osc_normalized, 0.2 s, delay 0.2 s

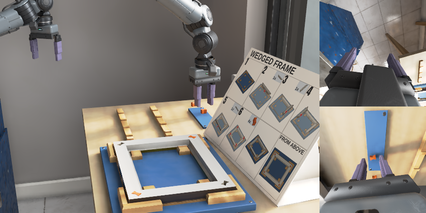R 442 -661 831, 0 0 -100, -66 75 0, 38. L 462 -28 940, 0 0 -100, 0 -100 0, 94. Base. Camera -916 -1002 1317, 88 33 -34, 34 -94 -1

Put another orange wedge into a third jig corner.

[-0.003, 0.004, -0.059, 0.012, 0.005, 0.013, 0.19, 0.000, 0.000, 0.000, 0.000, 0.000, 0.000, -1.00, 0.000, 0.000, 0.000]
